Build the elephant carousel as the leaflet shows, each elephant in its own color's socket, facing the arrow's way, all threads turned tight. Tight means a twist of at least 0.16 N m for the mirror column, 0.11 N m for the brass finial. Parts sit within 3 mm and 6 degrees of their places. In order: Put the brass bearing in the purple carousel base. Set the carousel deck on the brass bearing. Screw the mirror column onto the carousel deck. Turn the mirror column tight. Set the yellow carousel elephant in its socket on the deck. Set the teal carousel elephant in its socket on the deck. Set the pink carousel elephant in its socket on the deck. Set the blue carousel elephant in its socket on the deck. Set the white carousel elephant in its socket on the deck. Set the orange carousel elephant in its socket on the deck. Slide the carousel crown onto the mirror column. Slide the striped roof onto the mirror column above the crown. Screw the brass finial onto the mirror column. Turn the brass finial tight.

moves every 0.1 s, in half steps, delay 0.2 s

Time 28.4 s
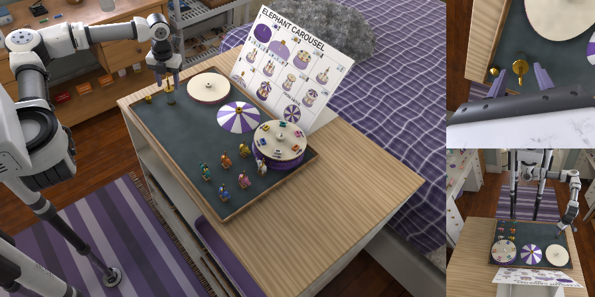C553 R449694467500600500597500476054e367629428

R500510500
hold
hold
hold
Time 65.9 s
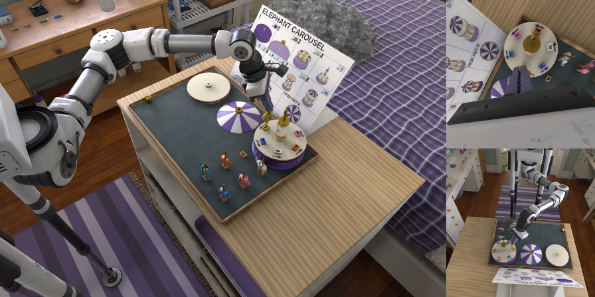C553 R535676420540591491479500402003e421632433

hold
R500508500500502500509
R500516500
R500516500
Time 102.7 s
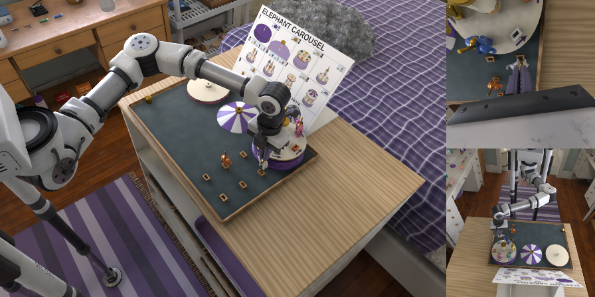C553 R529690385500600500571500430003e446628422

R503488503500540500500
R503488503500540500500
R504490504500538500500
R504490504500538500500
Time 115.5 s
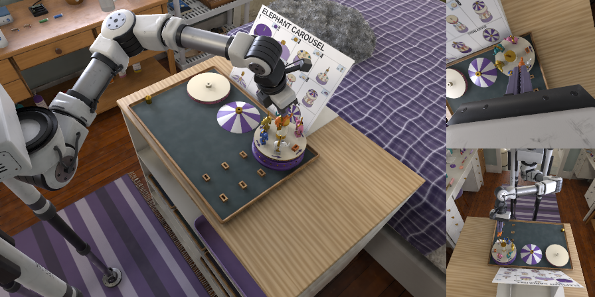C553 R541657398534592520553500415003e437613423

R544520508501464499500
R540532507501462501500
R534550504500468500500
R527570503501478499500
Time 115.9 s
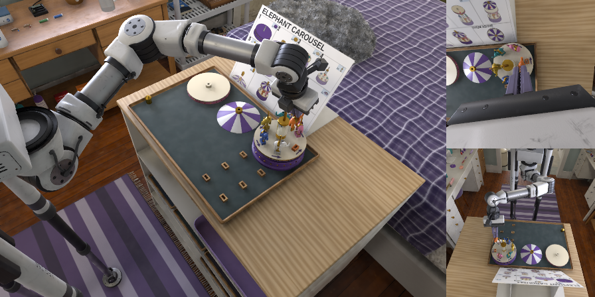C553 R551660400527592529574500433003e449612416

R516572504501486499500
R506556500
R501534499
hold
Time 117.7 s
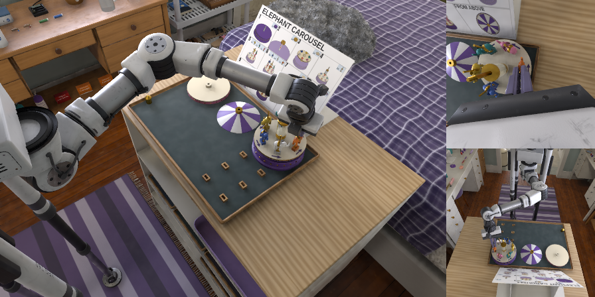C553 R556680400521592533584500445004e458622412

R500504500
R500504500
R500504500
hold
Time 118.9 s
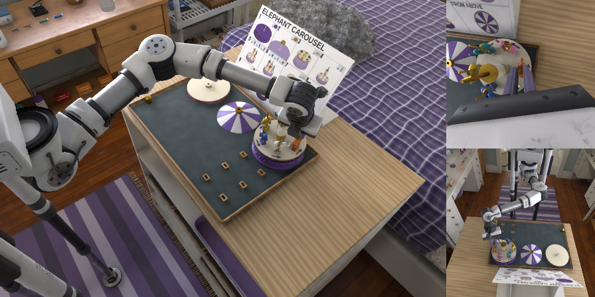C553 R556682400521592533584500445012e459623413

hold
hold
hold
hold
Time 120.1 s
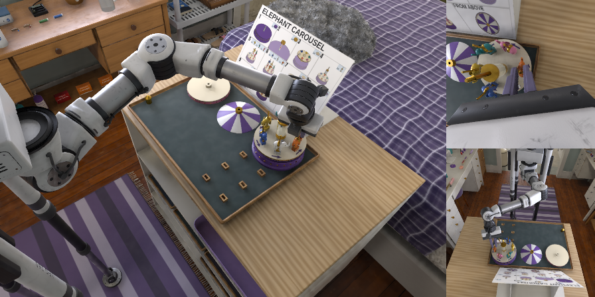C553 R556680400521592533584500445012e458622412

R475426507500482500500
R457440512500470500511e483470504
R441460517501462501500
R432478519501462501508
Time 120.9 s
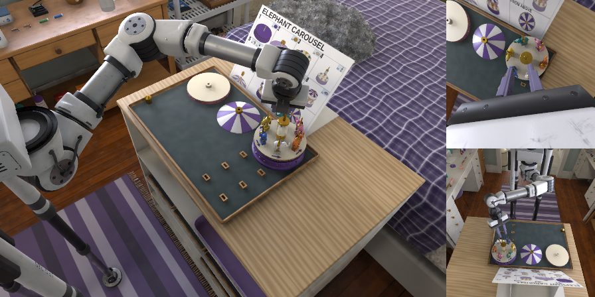C553 R538662405508591540598500480028e450611415

R480560507503484500500
R494544500
R497524500
hold
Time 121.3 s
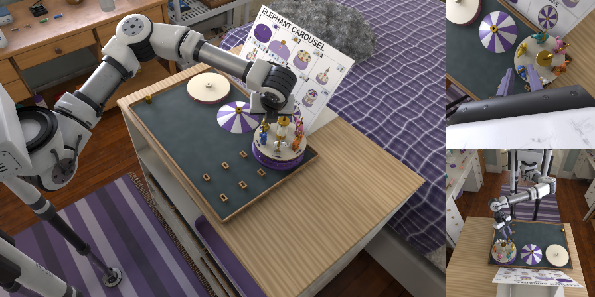C553 R531673407502591542600500496028e446613418

hold
hold
R500506500
R501514499
R501526499
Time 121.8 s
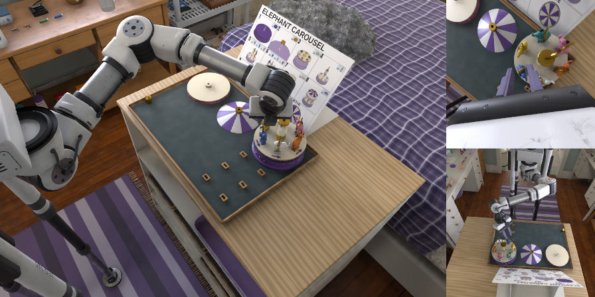C553 R530675407502591542600500496028e446614419

R500532500
R500528500
R500518500
R500510500
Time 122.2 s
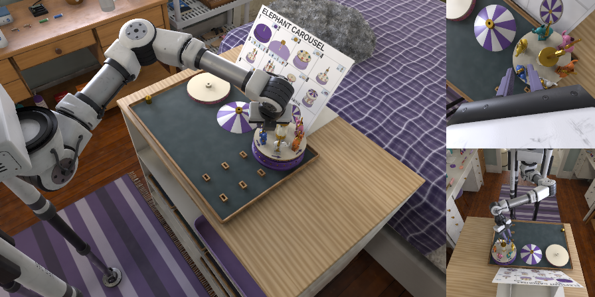C553 R530680407502591542600500496028e447617419

hold
hold
R500500500500500500472
hold
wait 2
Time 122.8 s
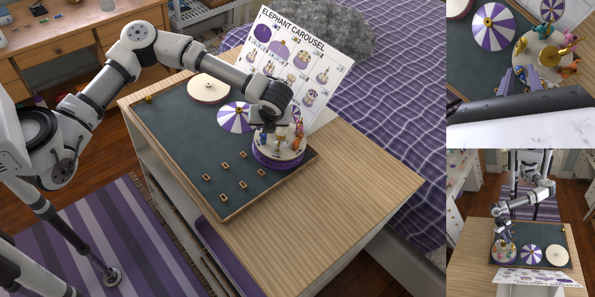C553 R531682407502591542600500496028e447618419

hold
hold
hold
hold
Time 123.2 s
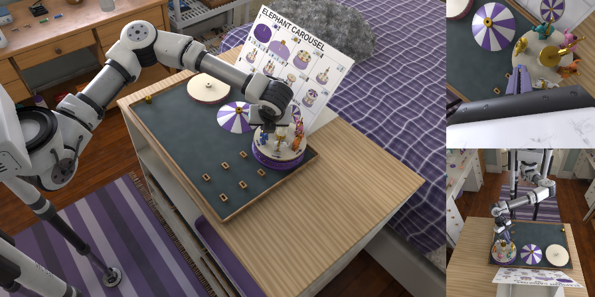C553 R531682407502591542600500496003e447618419

R500500500500500500509
hold
hold
hold
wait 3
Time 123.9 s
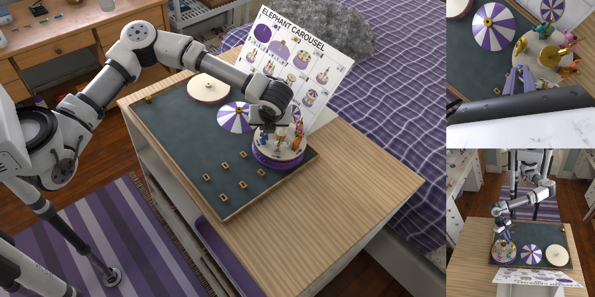C553 R531682407502591542600500496012e447618419

hold
hold
R500484500
R499466501
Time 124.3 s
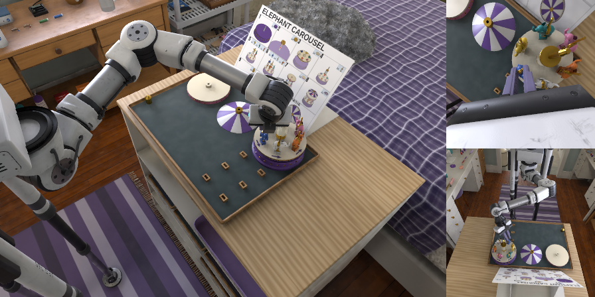C553 R531682407502591542600500496012e447618419

R492442512
R484434529500502500500
R469462555500506500500
R456498579500510500508
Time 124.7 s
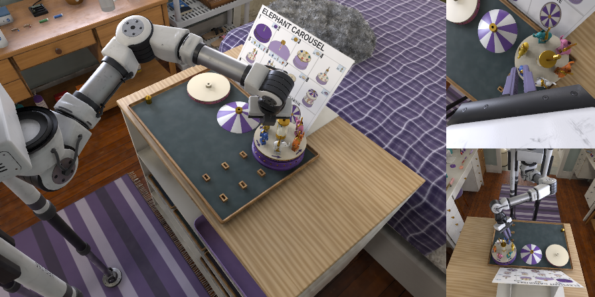C553 R529673409502591542600500495012e446614419

R449524589500514500500
R448532590500518500515
R448534590500518500500
R449532589500518500506
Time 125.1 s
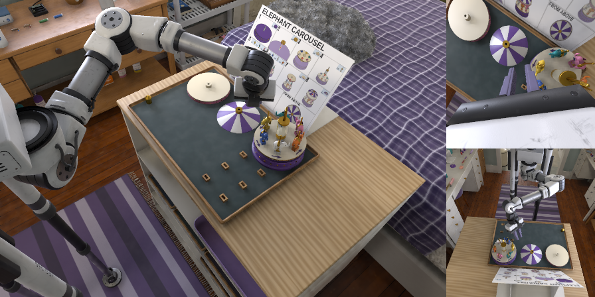C553 R520673425506591542599500487026e432613425

R449532589500518500500
R449532589500518500507
R449532592500518500500
R448532590501518499504
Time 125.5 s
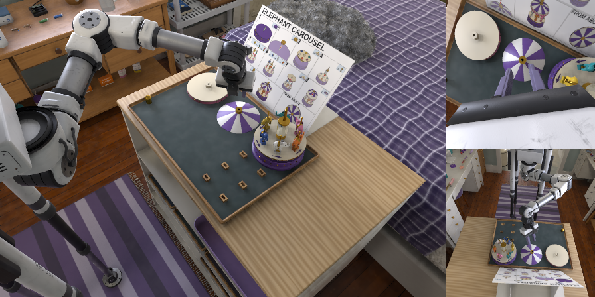C553 R509680444511591541596500473039e415617431

R448532590503518500500
R449532589503518500500
R449532589501518499500
R449534589501516499500
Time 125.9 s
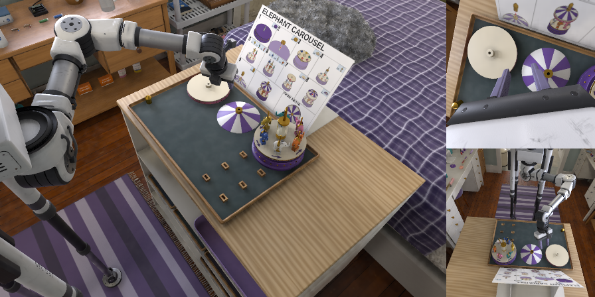C553 R498687464517590540592500461044e400622434

R450536584503512500500
R455540576503510500500
R471538549
R488534522
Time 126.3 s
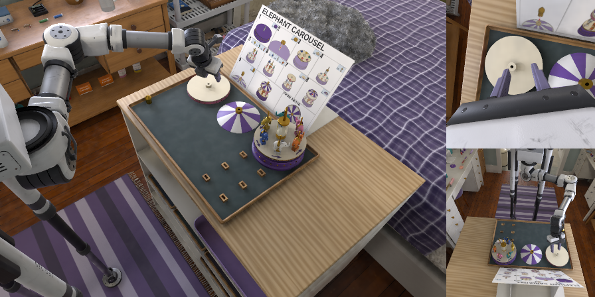C553 R488695482521590539587501451044e390629434

R497520506
R500508500500500500500
hold
R500500500
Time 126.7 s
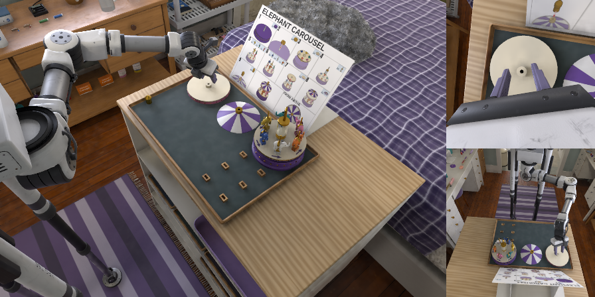C553 R485701487522590539586500449044e387633434

hold
R500506500
R500512500
R500522500
R500530500
R499528499
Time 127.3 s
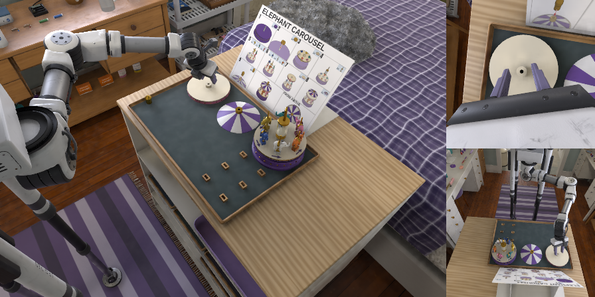C553 R485702487522590539586500449044e387634435

R499518499
R500508500
hold
hold
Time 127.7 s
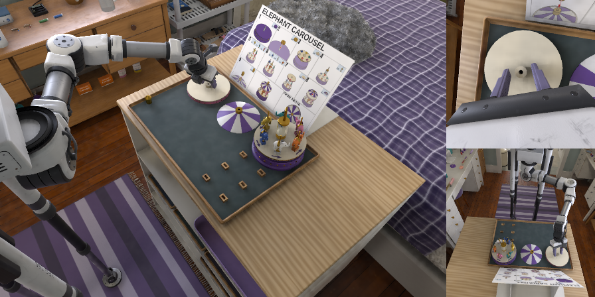C553 R485707487522590539586500449044e388637435

hold
R500500500500500500460
R500500500500500500460
R500500500500500500460
R500500500500500500460
hold
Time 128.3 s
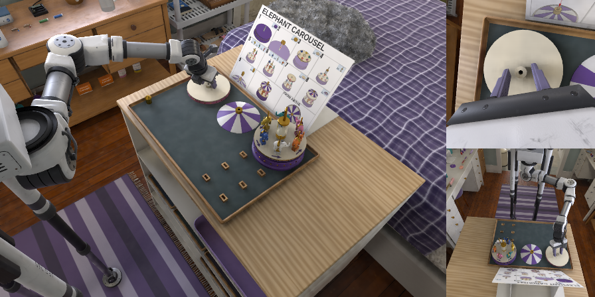C553 R485707487522590539586500449040e388637435

hold
R500490500
R501474499
R508450491
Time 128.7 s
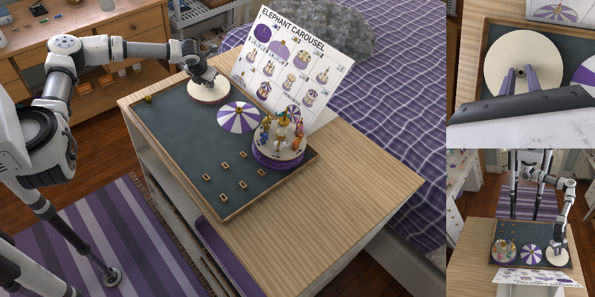C553 R485707487522590539586500449023e388637435

R519428476500502500500
R533422457500504500500
R548430438500508500500
R560438428500510500500
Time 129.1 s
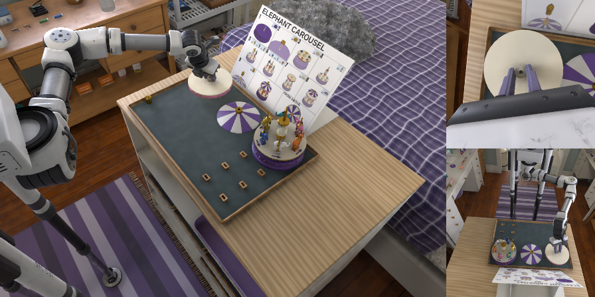C553 R488696483523589538586500449023e388632434

R563440425500510500500
R563442422500510500500
R562442424500510500500
R562444424500510500500
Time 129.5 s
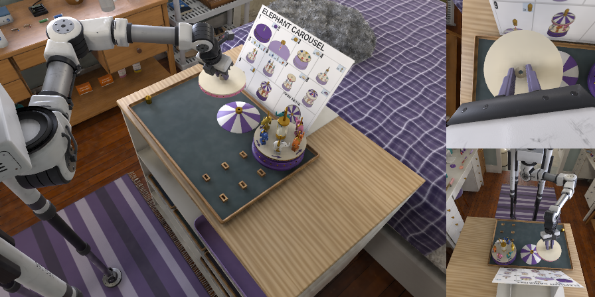C553 R500682468525589537582500443023e394624434

R562442424499510499500
R562442424499510499500
R563442422500510500500
R563442422500510500500
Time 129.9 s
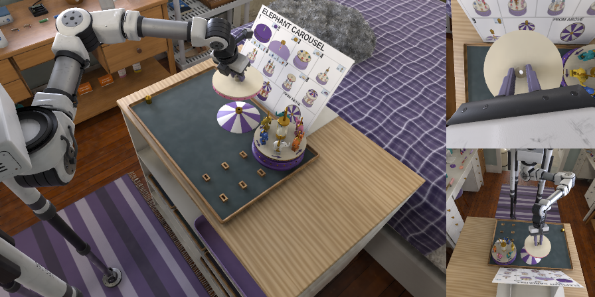C553 R513670451528589535578500437023e404617432

R563442422500512500500e563482484
R563442425500512500500e567504488
R562444424500510500500e570502483
R562446424500510500500
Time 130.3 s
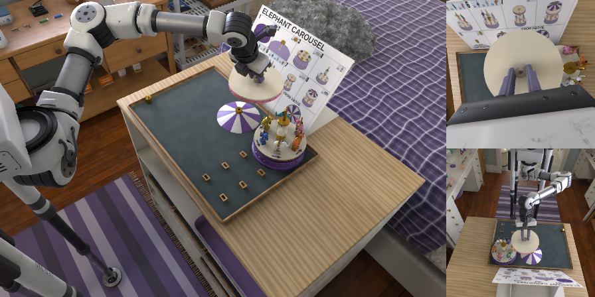C553 R526657435531589532572500431023e417611429

R563444422500510500500e575492471
R559470426500508500500e573512477
R551514438e560522482
R535542459
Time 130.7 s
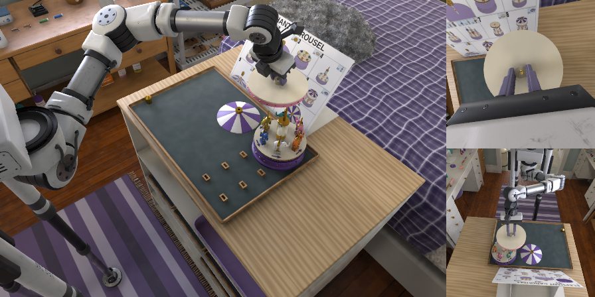C553 R540646418533590530567500426023e432611424

R516546479
R503532494499502499500
R500514500
hold
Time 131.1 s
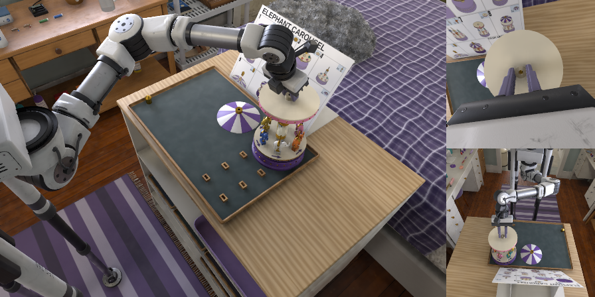C553 R546654411533590530566500425023e441615422

R500500500
hold
R500502500
R500508500
R499518499501500501500
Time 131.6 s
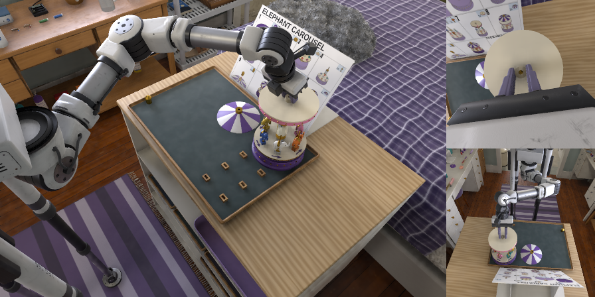C553 R546655411534590529566500425023e441616422

R499528499
R500534500
R500538500
R500540500
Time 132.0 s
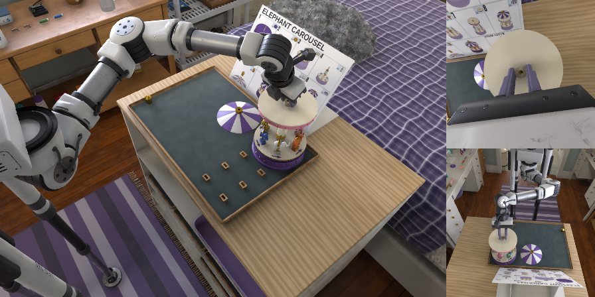C553 R546659410533590529566500425023e441617423

R500542500
R500540500
R500540500
R500534500
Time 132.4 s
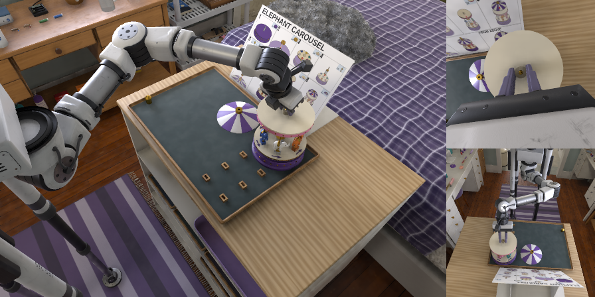C553 R546668411533590529566500425023e441621424

R500524500
R500512500
R500506500
hold
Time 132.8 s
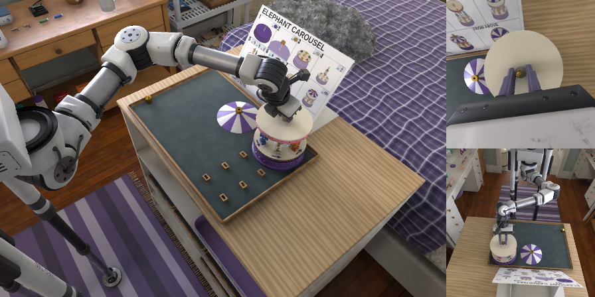C553 R546674411533590529566500425023e441624425

hold
R500502500500500500521
hold
hold
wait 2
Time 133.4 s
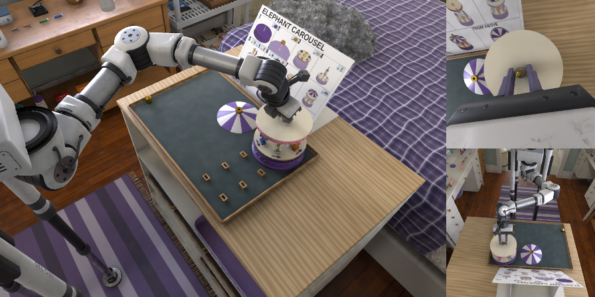C553 R546675411533590530566500425032e441625425

hold
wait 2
R500484500
R500466500
R500444500
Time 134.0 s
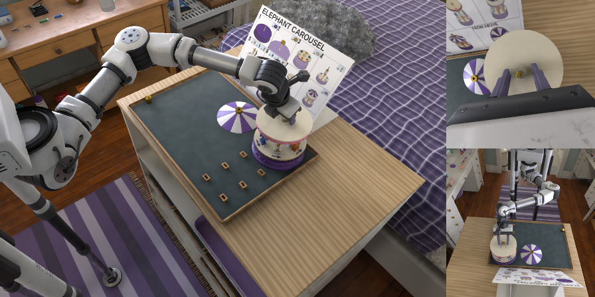C553 R546675411533590529566500425044e441625425

R497428503
R488426516
R473438532
R456478552
